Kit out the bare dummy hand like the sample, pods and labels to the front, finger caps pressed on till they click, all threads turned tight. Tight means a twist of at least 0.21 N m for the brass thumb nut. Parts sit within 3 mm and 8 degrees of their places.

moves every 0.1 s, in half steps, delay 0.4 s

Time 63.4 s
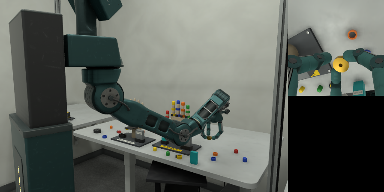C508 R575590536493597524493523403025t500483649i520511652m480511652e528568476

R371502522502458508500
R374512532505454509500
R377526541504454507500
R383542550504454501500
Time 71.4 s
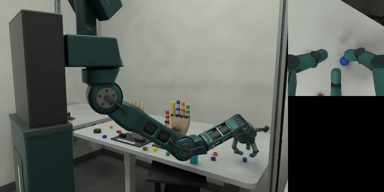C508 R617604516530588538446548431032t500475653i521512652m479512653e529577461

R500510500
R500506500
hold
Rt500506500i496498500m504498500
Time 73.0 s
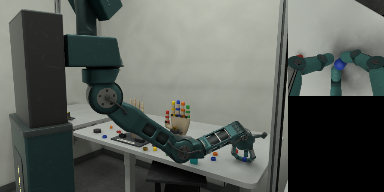C508 R616611517530588538446548431015t500488650i515509652m485509652e527579461

R500486500
R496474501
R478466504502492501500
R455468511503484503500
R425468516502474506500
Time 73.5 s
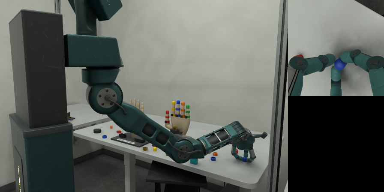C508 R616611517530588538446548431014t500490650i515509652m485509652e527579461

R401470524502464508500
R383474527502458508500
R377478529502454506500
R374482532499452504500
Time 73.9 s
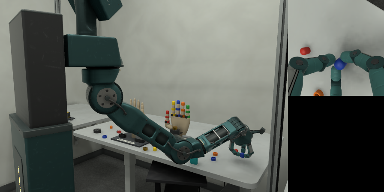C508 R612605518527587540449549429014t500490650i515509652m485509652e527580461

R374486532499450504500
R373494530497450505500
R372502526496450507500
R370510525494448508500
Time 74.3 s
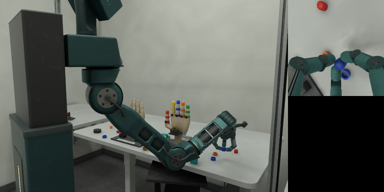C508 R589600523512588547468548418014t500490650i515509652m485509652e521586461

R371518524494448508500
R373522530497446503500
R375522536502444499500
R382520540507446496500
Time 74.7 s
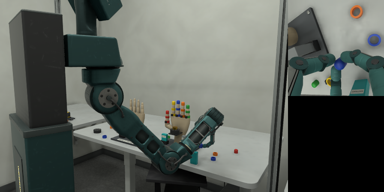C508 R562598528494589546497546411014t500490650i515509652m485509652e515591463

R398520541509450495500
R415520536511460495500
R435522528511470495500
R459526517508482498500
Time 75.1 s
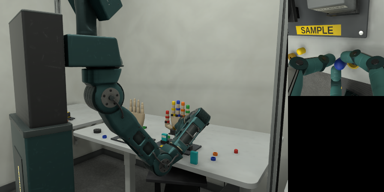C508 R536602534477589538529544415014t500490650i515509652m485509652e508594467

R481524508504490499500
R495516504
hold
hold
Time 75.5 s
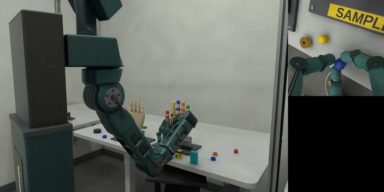C508 R517606541470588536554547431014t500490650i515509652m485509652e501597471

hold
R500504500
R500508500
R500510500
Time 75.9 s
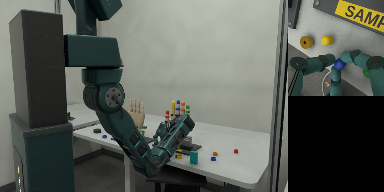C508 R515610542469588536558548434014t500490650i515509652m485509652e499598471

R500508500
Rt500497501i496498498m504498498
Rt500491502i501500500m499500500
Rt500488502i504502500m496502500
Ri504503500m495503500
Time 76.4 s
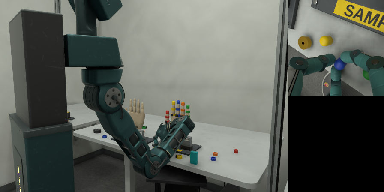C508 R515611542469588537558548434014t500490650i515509652m485509652e499598470

Ri504503501m495503501
Ri504502501
hold
Ri503502501m496502501
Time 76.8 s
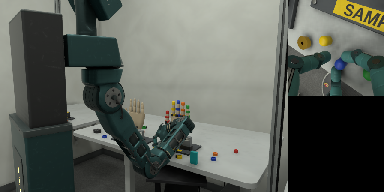C508 R515611542469588537558548434023t500480652i517510652m483510652e499598470

hold
Ri503502502m496502502
hold
R500490500
R502476499t500498500i505503501m496503501
R504462501i502501500m498501500
R510454499499504502500i500500499m501500499
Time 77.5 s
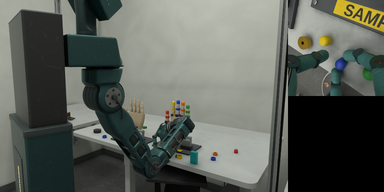C508 R515611542469588537558548434029t500477652i520511652m480511652e499598470

R533452492498514507500i498499499
R559452488497524509500
R588452482496536514500m501499500
R608450476496544516500
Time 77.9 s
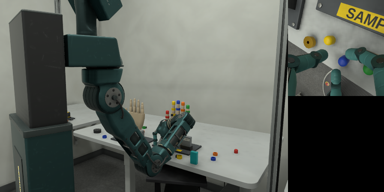C508 R515606542469588537557548434035t500476652i523513653m477513653e500597471

R620454474495550518500
R622460476493554519500
R625474485490558516500
R628490495489560512500
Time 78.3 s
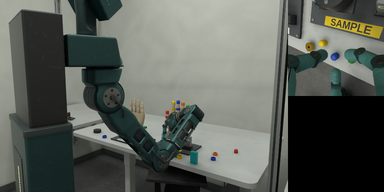C508 R529596539469586540539550423033t500475652i522513652m478513653e507593472

R630504507486562508500
R628512516483564505500
R628514522483566499500
R626512525485564492500
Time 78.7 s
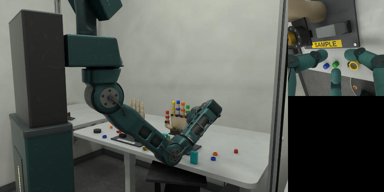C508 R555589536475585546500548412033t500475652i522513652m479512653e519585468

R626512523489560484500
R625516519494556479500
R621524512496548474500
R610530505496540472500
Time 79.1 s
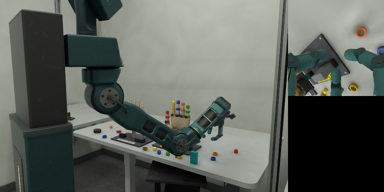C508 R582591539493589544460538417033t500475652i522513652m479512653e526576471

R587534497494530475500
R561536494496520478500
R532534497497510484500
R515530500497504490500
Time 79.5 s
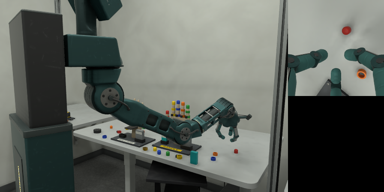C508 R608594542520590538437541434033t500475652i522513652m479512653e529567476

R502520501499502496500
hold
hold
hold
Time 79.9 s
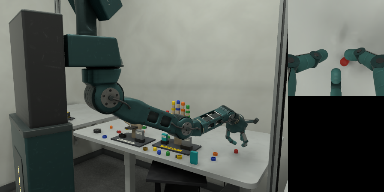C508 R620601540535588533435548441033t500475652i522513652m479512653e531562478

R497502503
R492504507
R485508513
R484514515
R488524510
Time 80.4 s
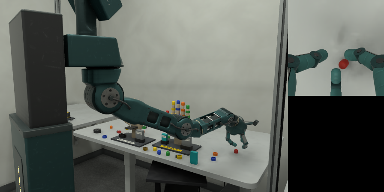C508 R620603540536588532435548442033t500475652i522513652m479512653e530563478

R495530504
R498528501
R500520500
R500514500
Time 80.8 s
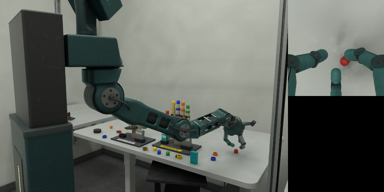C508 R617604543536588532435548442033t500475652i522513652m479512653e529565479

R500510500
hold
hold
Rt500503500i498499500m502499500
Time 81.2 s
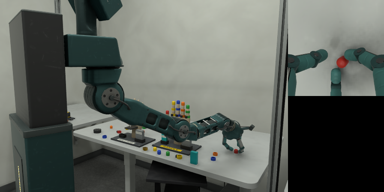C508 R617610543536588532435548442033t500475652i522513652m479512653e528566479

Rt500505500i496498500m504497500
Rt500505500i496498500
Rt500505500i496498500m504498500
Rt500504500i496498500m504498500
Rt500501499i498499499m502499499
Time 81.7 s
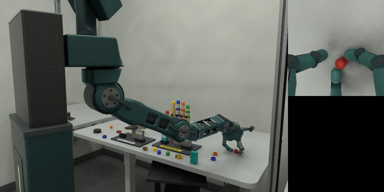C508 R617611543536588532435548442031t500476652i521512652m479512652e528566480

Rt500503498i495497497m506497497
Rt500504498i493496496m507496496
Ri493496497m507496497
Rm507496497
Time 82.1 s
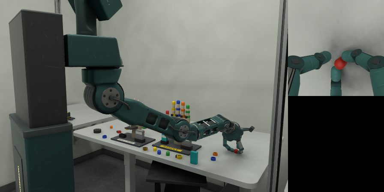C508 R617611543536588532435548442021t500482652i517510653m484510653e528566480

hold
hold
hold
hold
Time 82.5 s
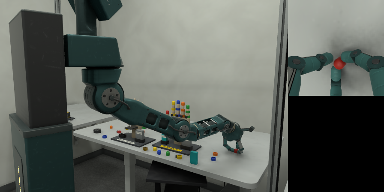C508 R617611543536588532435548442016t500486650i516509652m485509652e528566480

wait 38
R501486502
R498470507500498500500
R485452525497494503500
R469446549495488506500
R451436573494482508500
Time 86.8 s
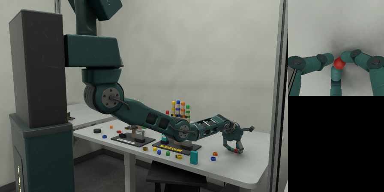C508 R617611543536588532435548442016t500487650i516509652m485509652e528566480

R437432584492478509500
R426426589490476509500
R420428587490476507500
R415430584492476507500
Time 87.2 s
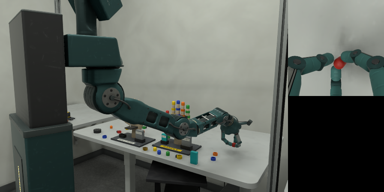C508 R614603548533589532436546438016t500487650i516509652m485509652e528563482

R412434581493478506500
R407436578495478504500
R402444576495478504500
R398448577496476501500
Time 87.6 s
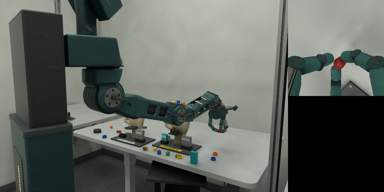C508 R599588566523592531445538426016t500487650i516509652m485509652e526551492

R397452575500478500500
R393458574502478499500
R390464571503480497500
R388466571505480496500
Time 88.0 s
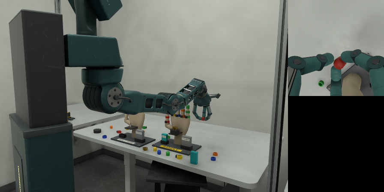C508 R579576582515594530457533416016t500487650i516509652m485509652e520542502

R387470568505480496500
R384468566508480498500
R382468560508480498500
R381468557510480497500
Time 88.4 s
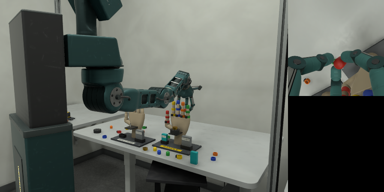C508 R557567597512594532471534411016t500487650i516509652m485509652e510538510

R378468553509480495500
R376472548508480498500
R373472544506480498500
R374480538506480498500
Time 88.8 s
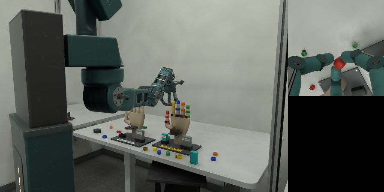C508 R533560610509592538484539409016t500487650i516509652m485509652e499537517

R371490535506480500500
R369504531506480500500
R368518525504480501500
R370536520504482501500
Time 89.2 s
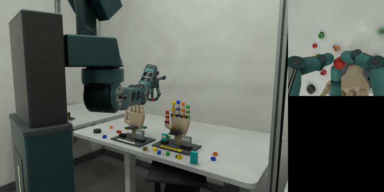C508 R507554621505590544498544410016t500487650i516509652m485509652e487536521

R377550514503482503500
R381562507503484503500
R387574500501484504500
R392584495501486502500
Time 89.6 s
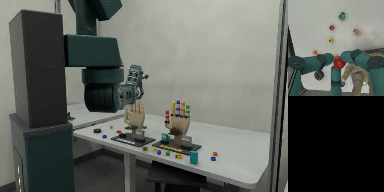C508 R480554627499588547511547412016t500487650i516509652m485509652e474537524

R398590489499488502500
R405594483499488502500
R410598477499488502500
R417600473499490502500
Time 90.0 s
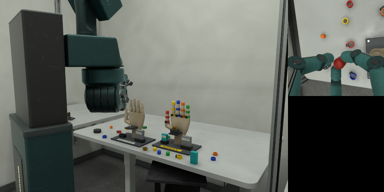C508 R455567629492587548520549415016t500487650i516509652m485509652e463545523

R426598468499492502500
R441588470499492502500
R455574474501494502500
R475552485501496502500
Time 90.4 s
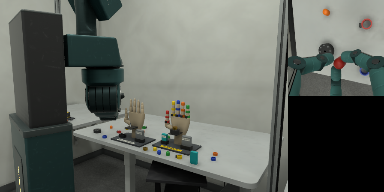C508 R435586625487588547527548417016t500487650i516509652m485509652e454556519

R486538489
R497518497
R499508498
hold
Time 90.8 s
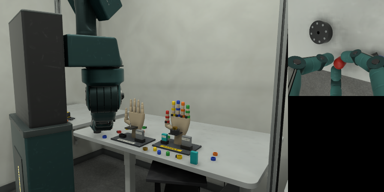C508 R422604619483588545531548418016t500487650i516509652m485509652e449566514

hold
R500504500
R500510500
R500510500
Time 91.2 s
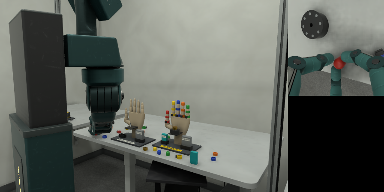C508 R420609618483588545531548418016t500487650i516509652m485509652e449568513

R500508500
Rt500498500i496498498m504498498
Rt500493502i501500500m499501500
Rt500491502i504502500m495503500
Rt500493502i504502501m495503501
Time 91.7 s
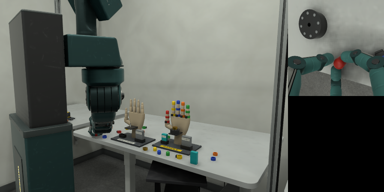C508 R420611618482588545531548418016t500487650i516509652m485509652e449568513

Rt500496501i504502501
hold
Ri503502501
hold
